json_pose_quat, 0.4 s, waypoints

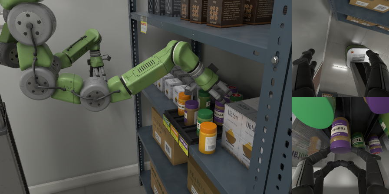R 662 -388 133, 67 -27 -70, 38 93 0, 44, tips 19 -28 146, 18 31 146, -18 5 139, -18 -5 139. L 414 347 38, 0 0 -100, 0 -100 0, 126, tips 18 74 147, 18 -74 147, -18 -74 147, -18 74 147. Base. Camera 8 -985 496, 44 81 -39, 87 -49 -4
{"right": {"position": [0.662, -0.388, 0.133], "rotation": [0.383, 0.178, 0.904, -0.074], "gripper": 0.044, "thumb": [0.019, -0.028, 0.146], "index": [0.018, 0.031, 0.146], "middle": [-0.018, 0.005, 0.139], "ring": [-0.018, -0.005, 0.139]}, "left": {"position": [0.414, 0.347, 0.038], "rotation": [0.000, -1.000, 0.000, 0.001], "gripper": 0.126, "thumb": [0.018, 0.074, 0.147], "index": [0.018, -0.074, 0.147], "middle": [-0.018, -0.074, 0.147], "ring": [-0.018, 0.074, 0.147]}, "base": [0.000, 0.000, 0.000]}

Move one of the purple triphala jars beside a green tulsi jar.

{"right": {"position": [0.654, -0.405, 0.129], "rotation": [0.355, 0.311, 0.873, -0.126], "gripper": 0.030, "thumb": [0.018, 0.011, 0.127], "index": [0.018, -0.023, 0.116], "middle": [-0.018, -0.019, 0.124], "ring": [-0.018, 0.019, 0.124]}, "left": {"rotation": [0.000, -1.000, 0.000, 0.000]}, "base": [-0.001, 0.000, 0.000]}
